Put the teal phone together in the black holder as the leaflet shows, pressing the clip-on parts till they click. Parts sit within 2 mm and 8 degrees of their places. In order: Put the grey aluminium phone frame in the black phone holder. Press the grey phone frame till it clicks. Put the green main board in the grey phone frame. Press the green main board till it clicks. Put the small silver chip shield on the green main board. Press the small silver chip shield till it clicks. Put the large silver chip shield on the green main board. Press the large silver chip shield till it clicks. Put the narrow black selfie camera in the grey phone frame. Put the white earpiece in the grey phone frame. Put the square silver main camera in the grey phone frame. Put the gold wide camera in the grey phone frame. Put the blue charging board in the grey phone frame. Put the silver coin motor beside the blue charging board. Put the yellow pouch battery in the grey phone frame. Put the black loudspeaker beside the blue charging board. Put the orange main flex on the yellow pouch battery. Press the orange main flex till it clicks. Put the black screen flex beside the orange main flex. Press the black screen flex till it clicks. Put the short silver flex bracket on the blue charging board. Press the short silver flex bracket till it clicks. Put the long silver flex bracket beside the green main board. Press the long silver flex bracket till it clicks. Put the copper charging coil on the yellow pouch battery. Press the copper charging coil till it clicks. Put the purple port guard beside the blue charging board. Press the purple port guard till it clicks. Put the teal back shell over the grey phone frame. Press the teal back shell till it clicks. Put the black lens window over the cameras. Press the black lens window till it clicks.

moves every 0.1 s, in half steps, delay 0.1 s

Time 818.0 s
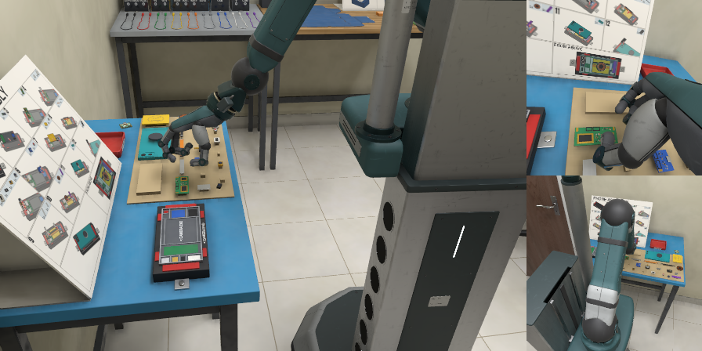C532 R460619462486591462406500534020t517522606i517571608m506544575e546500479

B521500500
B510500501
B509500509
B519500523
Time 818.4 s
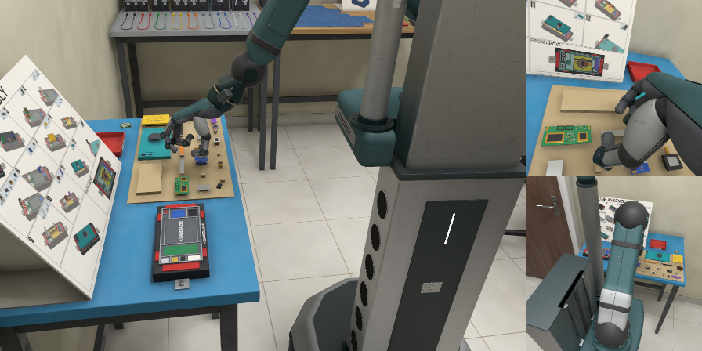C532 R459619469486591462406500534020t517522606i517571608m506544575e545500490

B533501539
R499498502 B545502551
B554503561
B560503567
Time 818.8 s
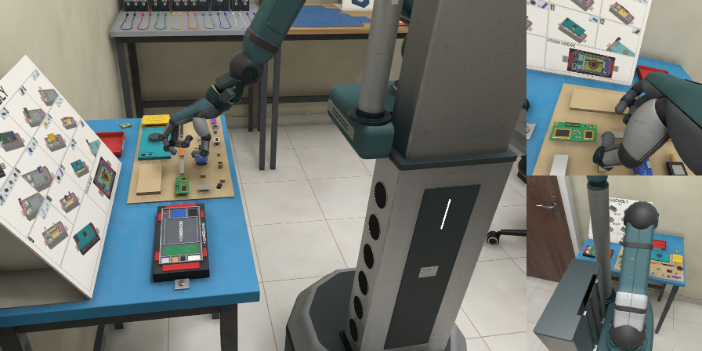C532 R460618467491591460403500523020t517522606i517571608m506544575e543500497

B563504571
B564504572
B561504569
B555503561
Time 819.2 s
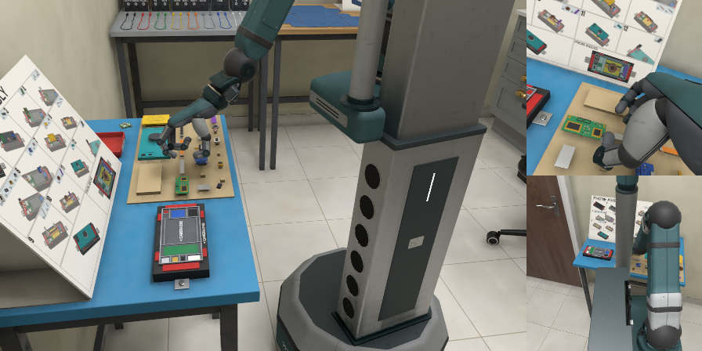C532 R461618465500591459400500502020t517522606i517571608m506544575e536500510

B547502551
B536502539
B523501527
R503500499 B510501510
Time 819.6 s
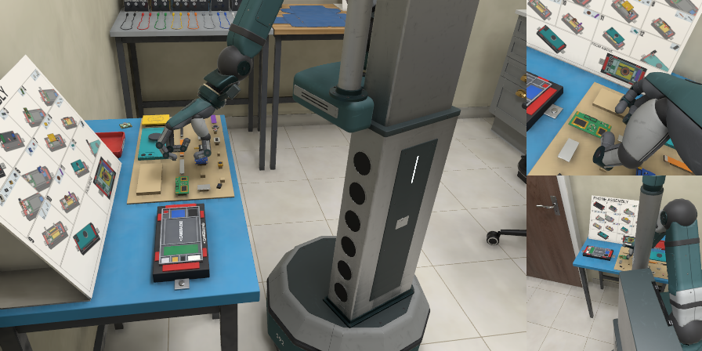C532 R461618463506591460401500487020t517522606i517571608m506544575e529500520

R500500500
R499500502
hold
hold
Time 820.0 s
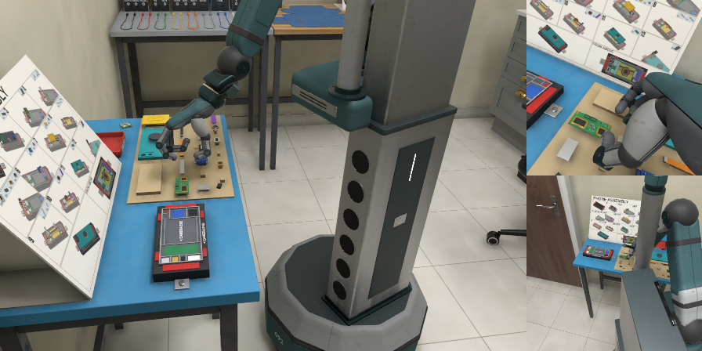C532 R461619464506591460401500487020t517522606i517571608m506544575e528500522

hold
R498514485500498500500
R494532471500496500500
R492544464500496500500
R494546467500496500500
